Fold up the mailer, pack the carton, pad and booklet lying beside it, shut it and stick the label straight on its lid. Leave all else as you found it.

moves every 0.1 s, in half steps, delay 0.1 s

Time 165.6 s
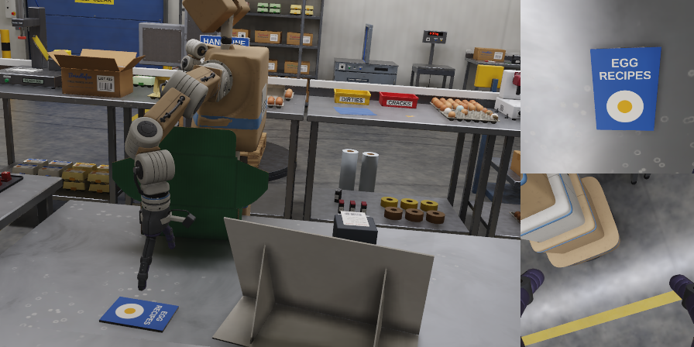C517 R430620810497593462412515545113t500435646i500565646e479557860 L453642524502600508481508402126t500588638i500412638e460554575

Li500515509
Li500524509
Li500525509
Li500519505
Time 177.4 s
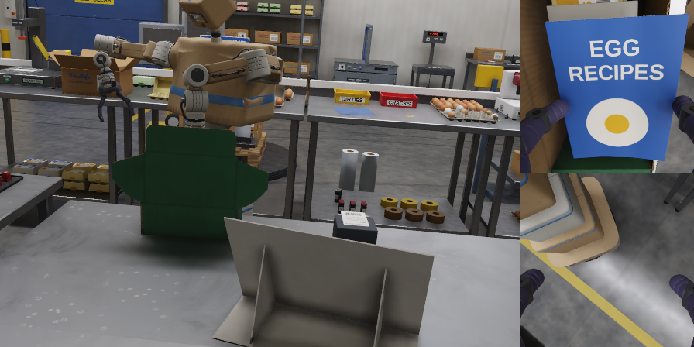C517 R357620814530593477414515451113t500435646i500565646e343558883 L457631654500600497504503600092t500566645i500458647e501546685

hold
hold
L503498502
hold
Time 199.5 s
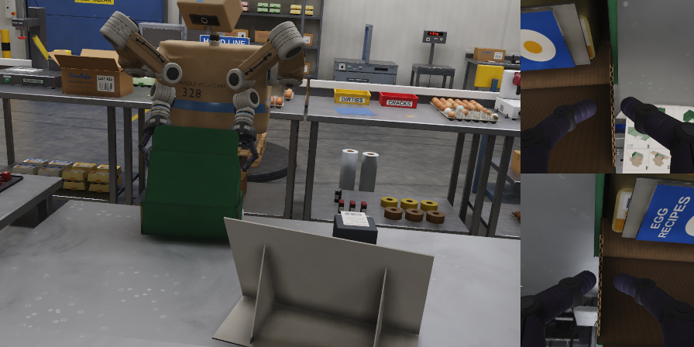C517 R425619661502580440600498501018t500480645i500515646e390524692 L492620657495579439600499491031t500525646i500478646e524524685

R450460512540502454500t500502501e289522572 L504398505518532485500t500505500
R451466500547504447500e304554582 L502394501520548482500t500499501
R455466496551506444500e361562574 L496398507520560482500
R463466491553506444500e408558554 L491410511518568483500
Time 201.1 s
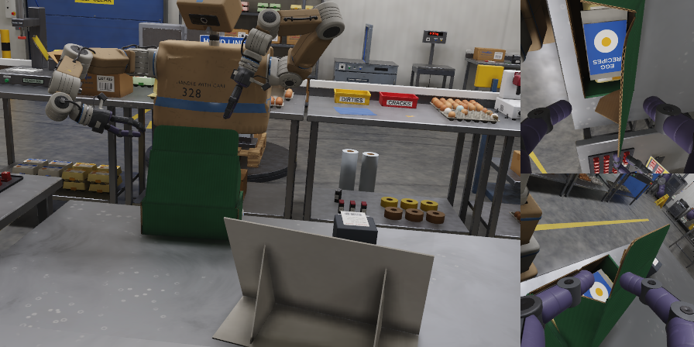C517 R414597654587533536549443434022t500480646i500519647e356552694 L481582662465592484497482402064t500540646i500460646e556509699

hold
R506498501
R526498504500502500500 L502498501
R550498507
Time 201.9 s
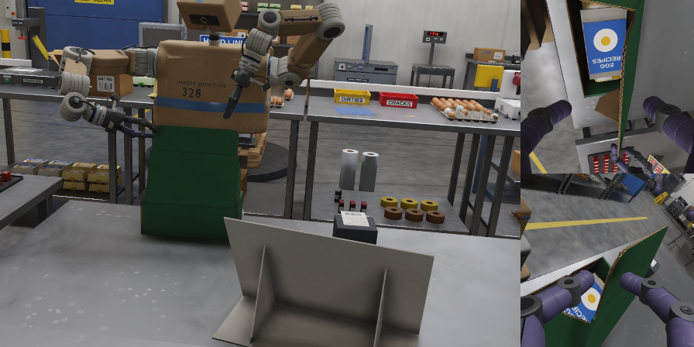C517 R425598654588534534548443434022t500480646i500519647e357554693 L481582662464592484497482402064t500540646i500460646e556510699

R520496505461500502500
R509494508440500503500
R502494508427500504500e441480543
R499494509424500505500
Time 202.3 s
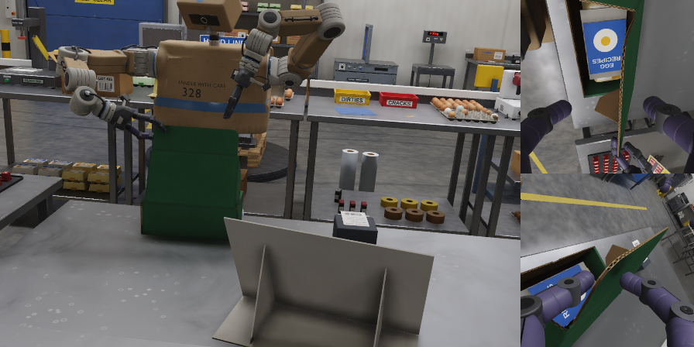C517 R430598654587543524549428451022t500480646i500519647e351553697 L481582662464592484497482402064t500540646i500460646e556510699

R499500516424500505500
R502508527422500504500
R502518534425500503500
R504526540425500503500e452518555
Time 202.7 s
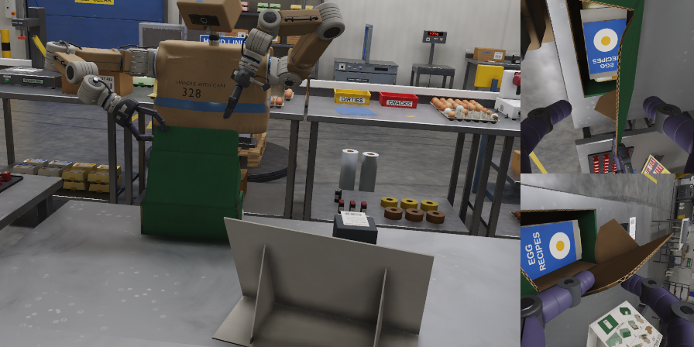C517 R430599656586551497551414496023t500480646i500519647e338551708 L481582662464592484497482402064t500540646i500460646e556510699

R504530535427500504500
R504532531427500504500i500498500
R504536528422498504500t500502499
R503536523422498504500t500504498
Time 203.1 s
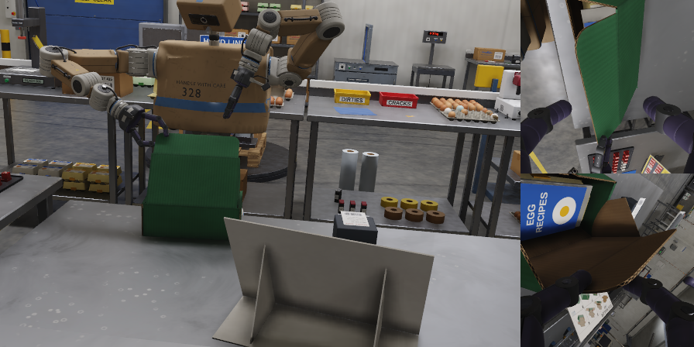C517 R430605663585544469553426541025t500477647i500519646e329558720 L481582662464592484497482402064t500540646i500460646e556510699

R503540518421498506500t500506498
R503542511422500508500
R502542504419502509500t500507498e517572499
R501540498422502508500t500507497
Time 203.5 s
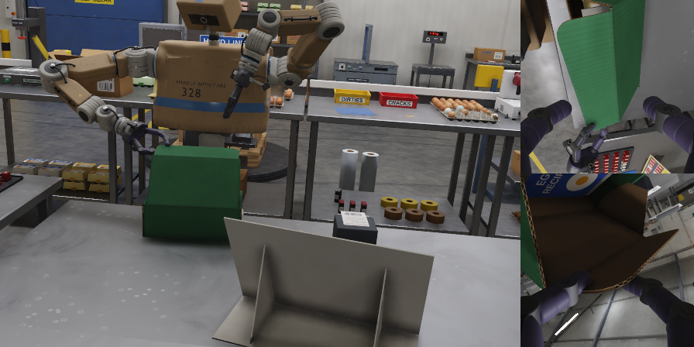C517 R430613666584523451554459574026t500477647i500519646e328572725 L481582662464592484497482402064t500540646i500460646e556510699

R501540491420502507500t500507497
R501536487421502506500t500507497
R502522492445502506500t500505498i500499500
R501506498476504504500t500505498i500493498
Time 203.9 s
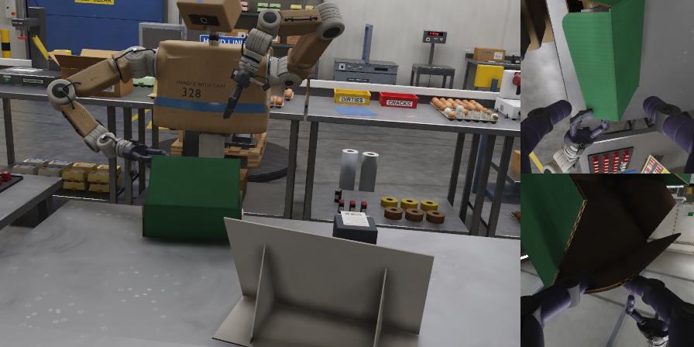C517 R430621665584499446554499584025t500479646i500521647e335588723 L481582662464592484497482402064t500540646i500460646e556510699

Rt500508497i500488496
Rt500511496i500482494
R501496503t500512496i500480493 L501500503
Rt500512496 L491526499498498499500
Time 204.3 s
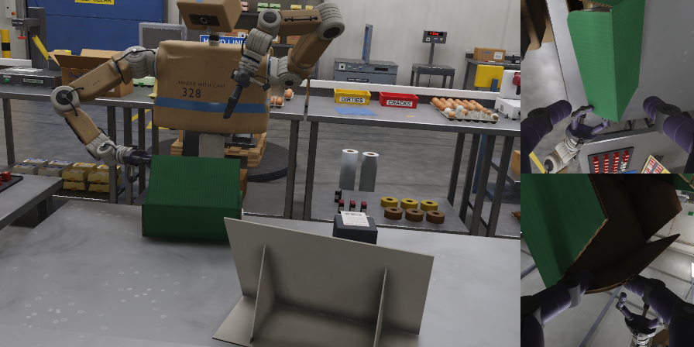C517 R430623664584491446554513583025t500480646i500521647e337591723 L481582662464592484497482402064t500540646i500460646e556510699

L479560496496498500500
Rt500511496i500482493 L470580496494496501500
Rt500510496i500483494 L468584495494496501500
Rt500509497 L470582496494496501500e460538461
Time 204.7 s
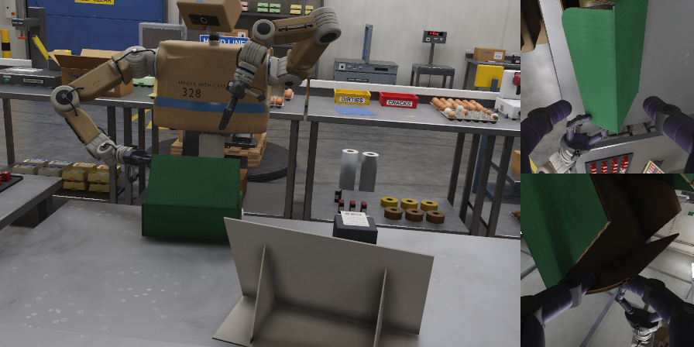C517 R430623664584491446555513583023t500481646i500521647e336591723 L477593661465592482498480402064t500541646i500460646e552515694

Ri500484495 L472580497494496501500e458538465
L476566497
Rt500508497i500485495 L482550496497498501500
L487536494
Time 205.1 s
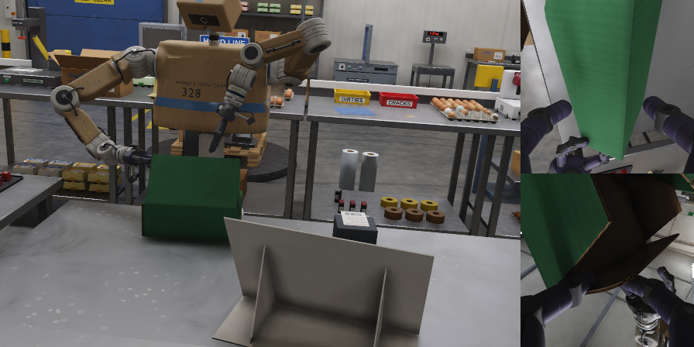C517 R430623664584491446555513583023t500481646i500521647e336591723 L470610659465591478501477403064t500540646i500460646e544522686

Ri500486495 L489530495
L491528495
L491526495
L495516497
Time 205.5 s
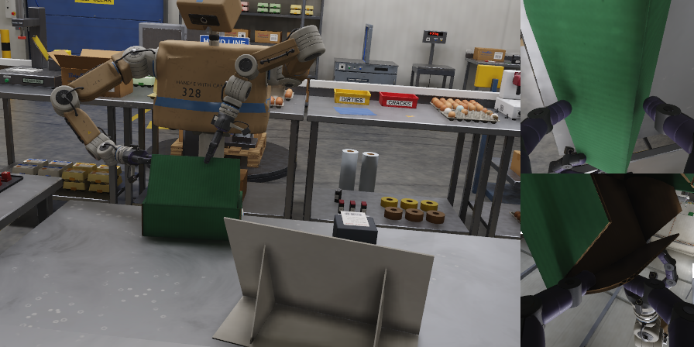C517 R430623664584491446555513583023t500481646i500521647e336591723 L467618657465591477501476403064t500540646i500460646e540528683

L500506500
hold
Rt500506498i500490497 Li500502501
R503494502499500502500t500505499i500491498
R501498510522500502500
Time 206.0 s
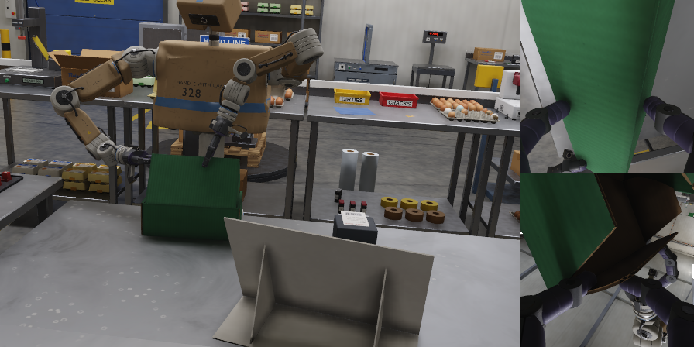C517 R430623664584491446555513583019t500482645i500518645e336591723 L466620657465591478501477403065t500541646i500459646e539529682

R500504519548500502500i500493498 Li500502501
R495512532550500503500t500504499i500496499e475460510 Li500503501
R486522538536500503500t500503499i500501500 Li500506500
R466520536518500502500t500497500i500507502 Li500508500
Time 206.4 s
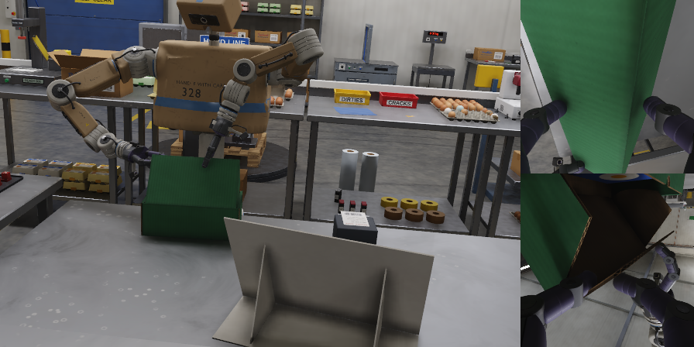C517 R429625667584506446555492583013t500483646i500512644e332585725 L466620657465591478501477403069t500541646i500455647e539530682

R446514530 Li500509500
R426492518t500497501 Li500510500
R414472506
R438474502 Li500509499
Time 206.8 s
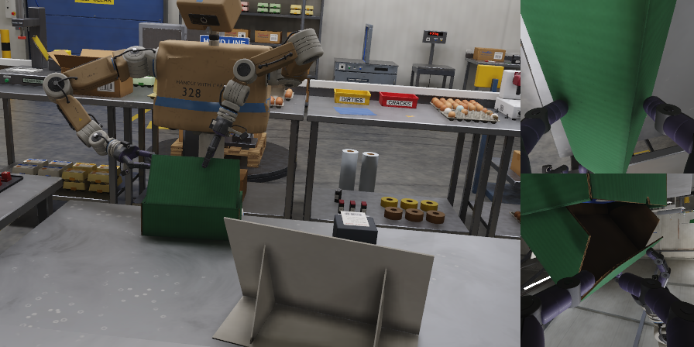C517 R418627673583511446555486582021t500480646i500518646e327580733 L466620657465591478501477403067t500541646i500457647e539530682

R476486501 Li500509499
hold
hold
R503498499
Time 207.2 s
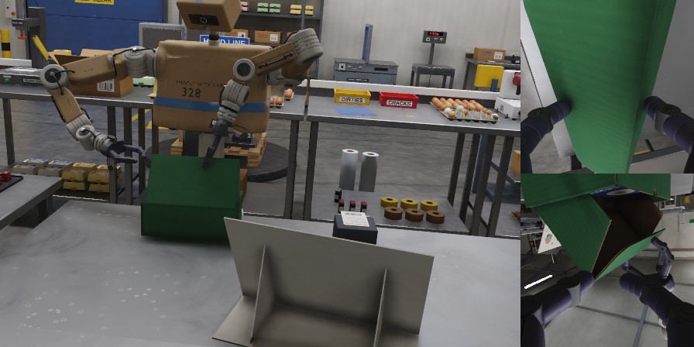C517 R410624673584511446555486582022t500480646i500519646e323575738 L466620657465591478501477403064t500541646i500460647e539530682

R502498501
L503504499497500501500
L502522497490504501500i500507499
L501538498483506501500
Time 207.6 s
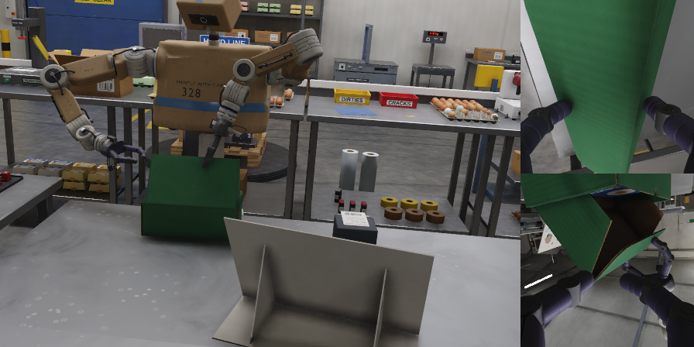C517 R410624673584511446555486582022t500480646i500519646e324575738 L466621657465591477501476403063t500541646i500461647e539530682

L502546504477504503500
L503546511471502506500i500504500
L503546518464502506500i500503500e480540487
L505542522466502505500t500499500i500502501
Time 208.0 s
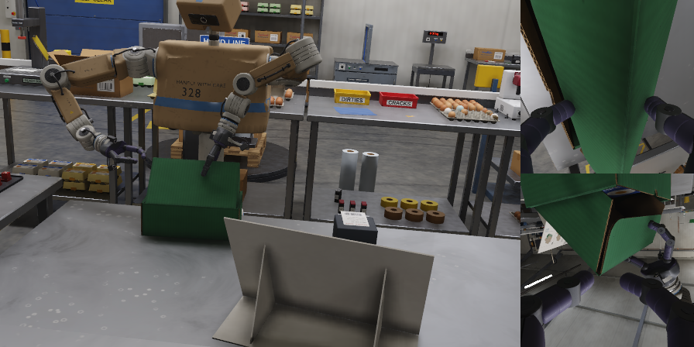C517 R410624673584511446555486582022t500480646i500519646e324575738 L466630657462586465498462408061t500541646i500463646e538537679

L505534522480502502500i500501501
L504524521504500498500i500500501
L503510523539496494500
L501504524565496490500t500496500i500502500
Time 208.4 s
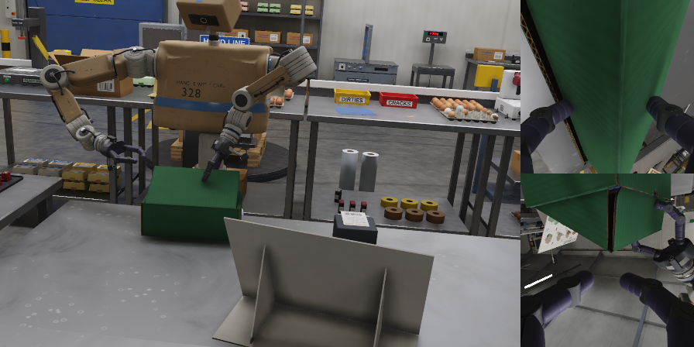C517 R410624673584511446555486582022t500480646i500519646e323575738 L466636661460579454498449414064t500543646i500462647e534543677

L504508528574498491500i500499500
L503514530568500497500i500498500
L503516523549502500500t500494500e496524495
L503516514532502501500i500498500
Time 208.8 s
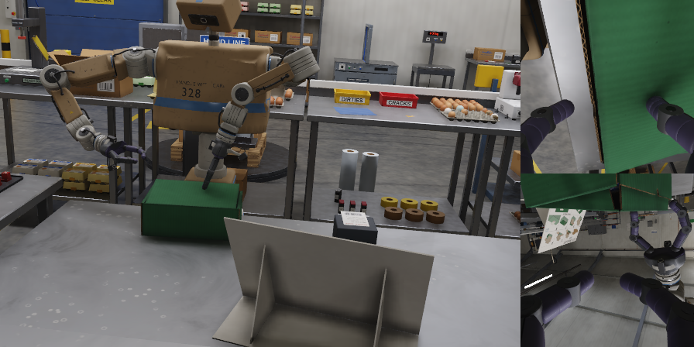C517 R410624672584511446555486582022t500480646i500519646e323575738 L466639667466594497499496400064t500543646i500462647e537544677

L502508508514500499500t500496500
hold
hold
hold
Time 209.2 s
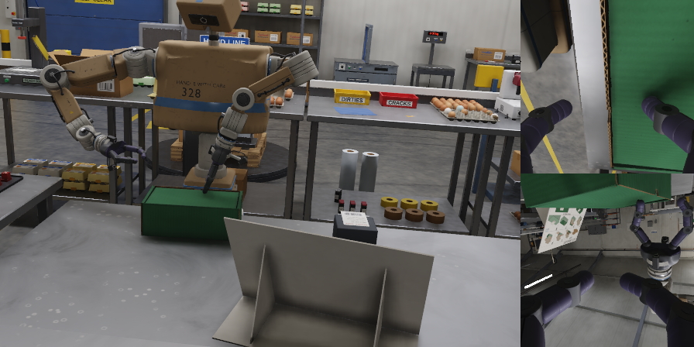C517 R410624673584511446555486582022t500480646i500519646e323575738 L466642669466593510498510401062t500539646i500460647e536546677

L503482502t500490500i500510500
L503460502t500488500i500512500
L502430501t500488500i500512500
L502418501t500494500i500511500
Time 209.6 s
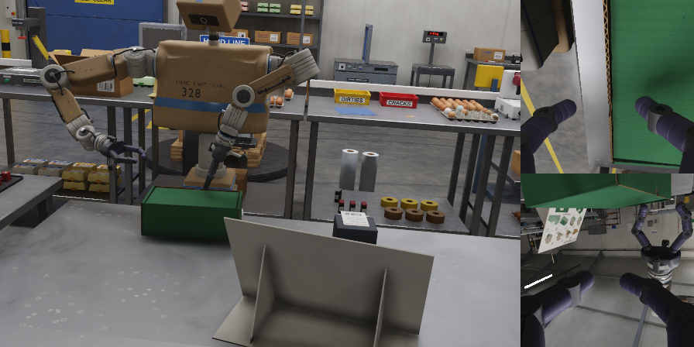C517 R410624672584511446555486582022t500480646i500519646e323575738 L466638669466593510498510401047t500531646i500467647e536543677

L501444503t500495500i500506500
Lt500499500i500502500
L502496501t500493498i500508497
Lt500499500i500502500
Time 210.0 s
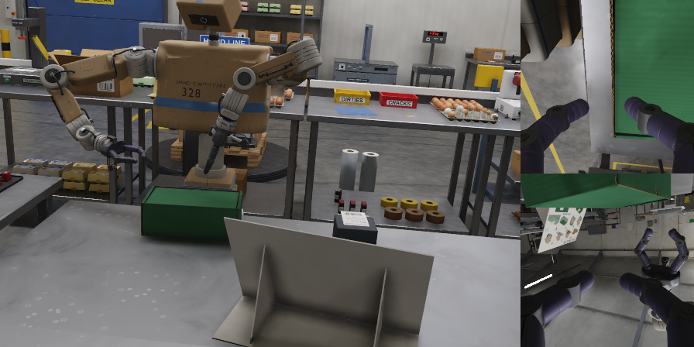C517 R410624673584511446555486582022t500480646i500519646e323575738 L466627669466593510498510401031t500523646i500476647e538537679

Li500501500
hold
R503492502 L502492504e504504498
R503478502e499498521 L502480504e510518492
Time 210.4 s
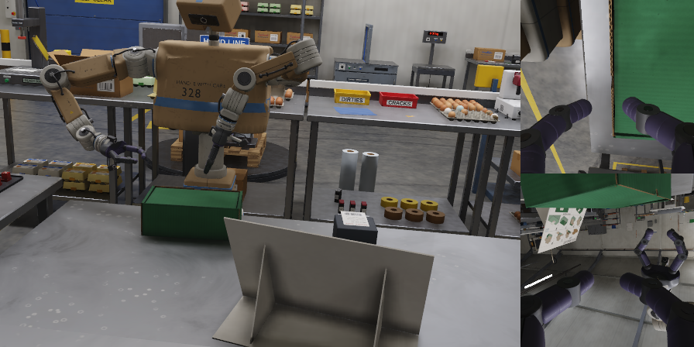C517 R410624673584511446555486582022t500480646i500519646e323575738 L466627669466593510498510401027t500522646i500478646e538537679

R502464501e499494537 L502466501e512524488
R501460503e501486536 L502458501e509522489
R501464503e503488530 L503464502e504520493
R502478501e504502524 L503482502e501528498
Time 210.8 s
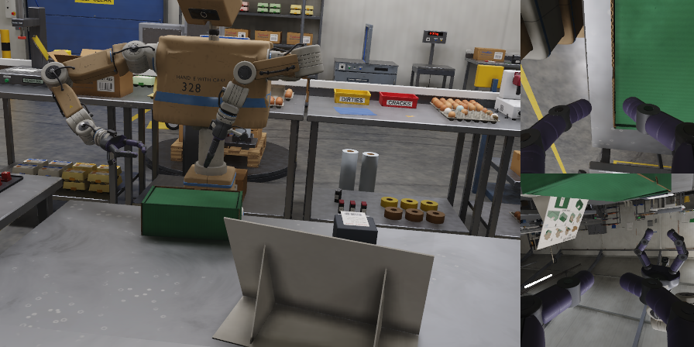C517 R410618673584511446555486582022t500480646i500519646e323573744 L466621669466593510498510401027t500522646i500478646e541540678

Re502510515 Le498528496
hold
L501496503
hold
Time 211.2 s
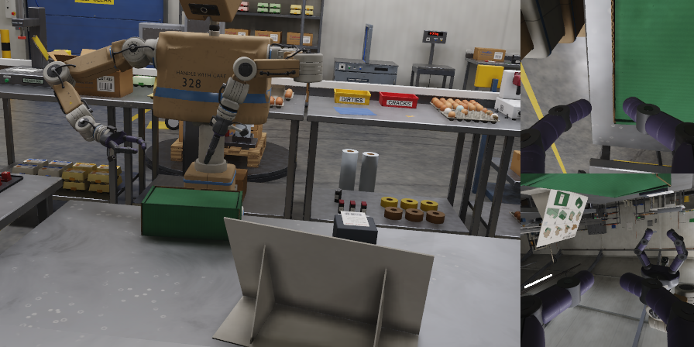C517 R410616673584511446555486582023t500480646i500519646e324574748 L466619669466593510498510401027t500522646i500478646e541545677

hold
B500498505
B499495514
B498493519
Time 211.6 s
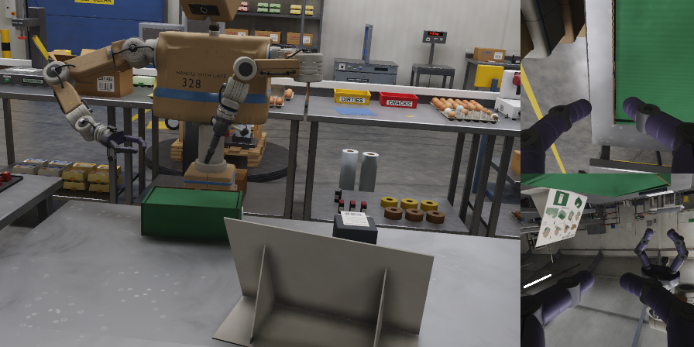C517 R410616672584511447554486583023t500480646i500519646e323574747 L467619669466593510499510401027t500522646i500478646e541544677

B499495513
hold
hold
hold
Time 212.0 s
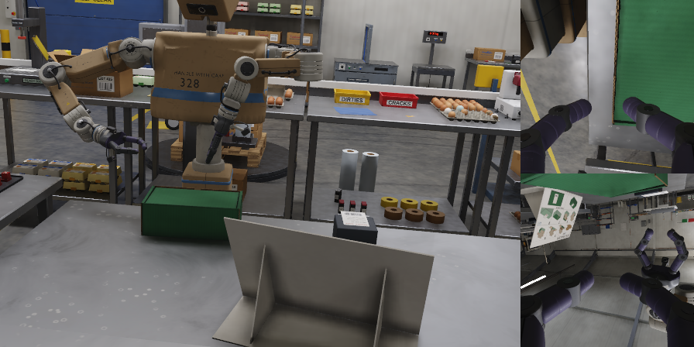C517 R411616671586511450551486585023t500480646i500519646e322574743 L468619670466593509502510401027t500522646i500478646e542544681

hold
hold
hold
hold
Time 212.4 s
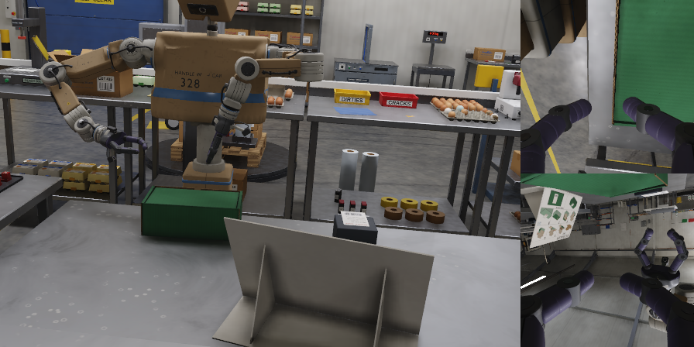C517 R411616671586511450551486585023t500480646i500519646e322574743 L468619670466593509502510401027t500522646i500478646e542544681

hold
L554506493491504511500
L602514483481510523500
L626518479478512529500
L626520479476510528500
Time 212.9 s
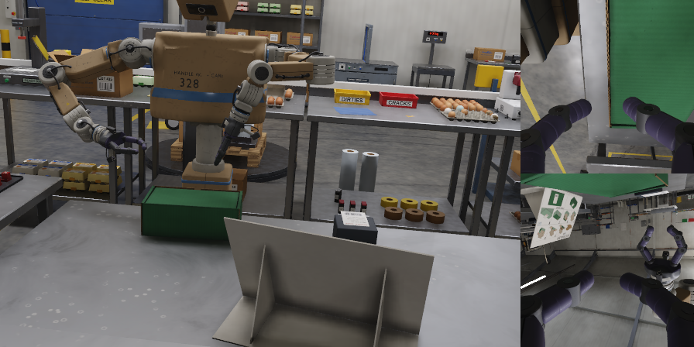C517 R411616671586511450551486585023t500480646i500519646e322574743 L474620668461592505500506400027t500522646i500478646e557548685

L621520478475508525500
L619520479475508525500
L623522479473508525500
L622522481471506524500
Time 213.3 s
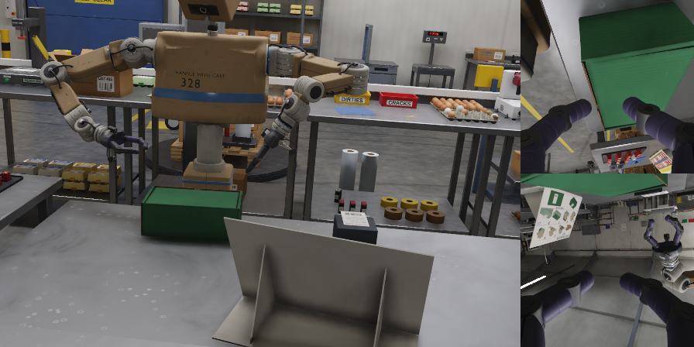C517 R411616671586511450551486585023t500480646i500519646e322574743 L500624663444582493493487401027t500522646i500478646e584555704

L623524484470504522500
L623524487470502522500
L624524489467500520500
L622524493466496517500
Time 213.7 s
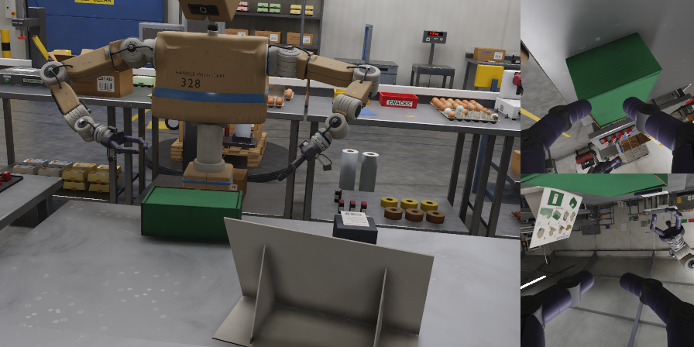C517 R412616671586511450551486585023t500480646i500519646e322574743 L529630658429567478494463407027t500522646i500478646e596558723

L619526498466494514500
L618526502463492510500
L619528510460488504500
L618530518459484498500
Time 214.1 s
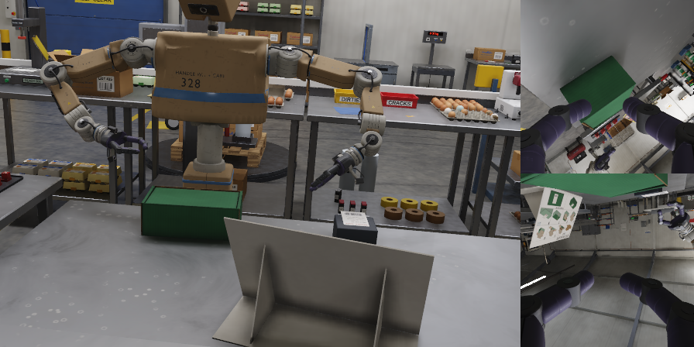C517 R412616671586511450551486585023t500480646i500519646e322574743 L555635657424551461502441419027t500522646i500478646e599562732

L615530526458482493500
L609530532457480485500
L603532542456476476500
L592530545459476470500
